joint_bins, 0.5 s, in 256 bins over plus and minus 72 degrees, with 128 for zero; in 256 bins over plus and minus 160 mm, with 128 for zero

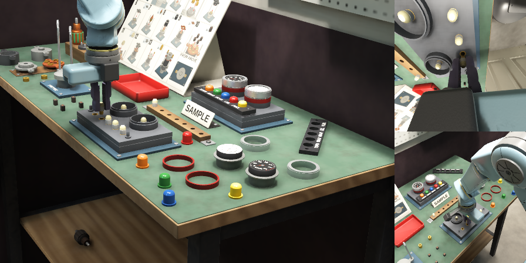R joints -26 28 -31 125 16 39 57, 462 13 62, 0 0 -100, -100 2 0, 10. Torso joints 502. Camera -80 -1146 496, 52 78 -36, 84 -55 3

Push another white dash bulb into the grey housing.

129 129 129 128 129 127 127 0 128
